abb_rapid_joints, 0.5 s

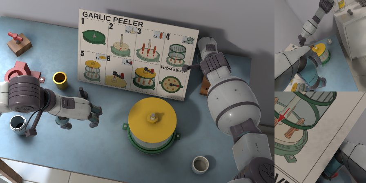R joints 59 46 -63 70 40 -32 34, 843 -391 25, 15 1 -99, 99 4 15, 44, tips 21 27 153, 30 89 155, 4 94 155. L joints 57 44 -66 131 56 -65 6, 439 -12 203, 0 -1 -100, -32 95 -1, 54, tips 22 -21 153, 30 -95 155, 5 -95 154. Torso joints 544. Camera 33 -260 1387, 42 7 -91, 16 -99 0
T_ROB_R: MoveAbsJ [58.8,46.3,-63.3,70.3,40.5,-31.9,33.8], vmax, fine, tool0;
T_ROB_R: g_MoveTo 44.0;
T_ROB_R: Set_thumb [21.1,26.9,153.0];
T_ROB_R: Set_index [29.8,88.9,154.6];
T_ROB_R: Set_middle [4.3,93.7,154.6];
T_ROB_L: MoveAbsJ [57.3,44.3,-65.7,131.4,56.1,-65.1,6.2], vmax, fine, tool0;
T_ROB_L: g_MoveTo 53.7;
T_ROB_L: Set_thumb [21.6,-21.0,152.8];
T_ROB_L: Set_index [30.0,-95.4,154.6];
T_ROB_L: Set_middle [5.3,-94.9,154.3];
Set_torso [543.6];

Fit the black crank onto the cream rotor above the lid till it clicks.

T_ROB_R: MoveAbsJ [61.2,45.4,-65.3,68.0,46.1,-34.9,29.8], vmax, fine, tool0;
T_ROB_R: g_MoveTo 37.6;
T_ROB_R: Set_thumb [21.8,29.7,153.0];
T_ROB_R: Set_index [29.8,84.9,154.6];
T_ROB_R: Set_middle [5.8,87.4,154.6];
T_ROB_L: MoveAbsJ [57.3,44.3,-65.7,131.3,56.3,-65.0,6.1], vmax, fine, tool0;
T_ROB_L: Set_thumb [21.6,-21.2,152.9];
T_ROB_L: Set_middle [5.3,-94.1,154.3];
